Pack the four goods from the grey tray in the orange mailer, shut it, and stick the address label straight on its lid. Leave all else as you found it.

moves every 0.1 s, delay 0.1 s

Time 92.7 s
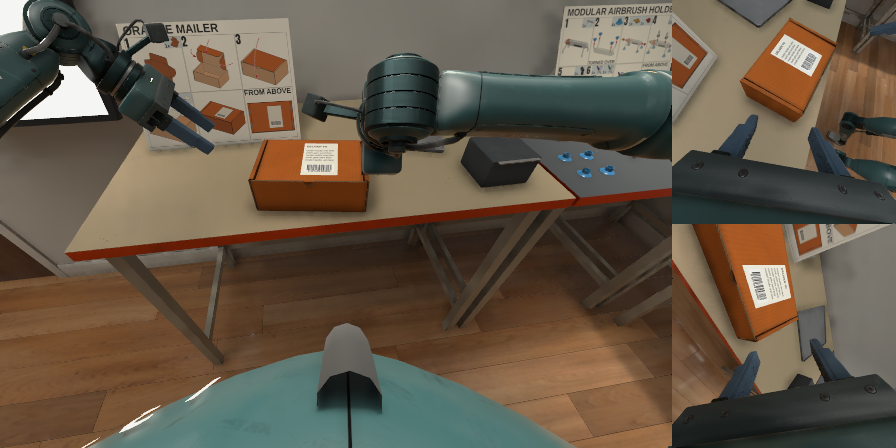C547 R510564352499565576499424565070e585531303 L435570365559579520532500405071e382548286 E502547

hold
hold
hold
hold
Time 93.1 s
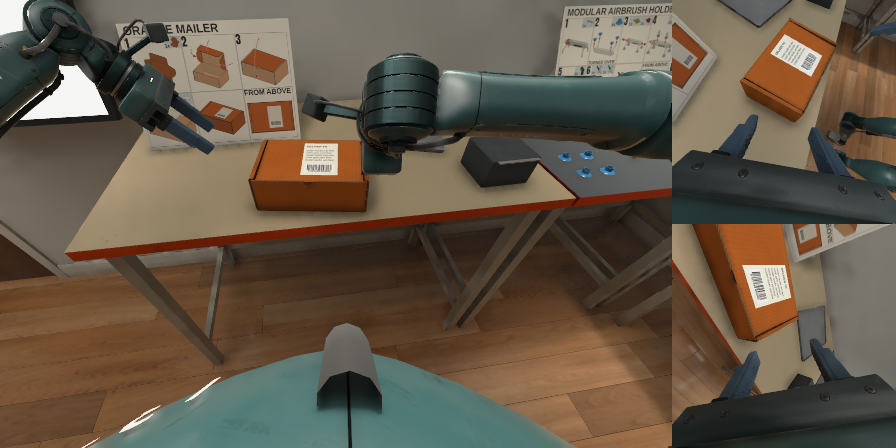C547 R510564352499565576499424565070e585531303 L435570365559579520532500405071e382548286 E502547

done
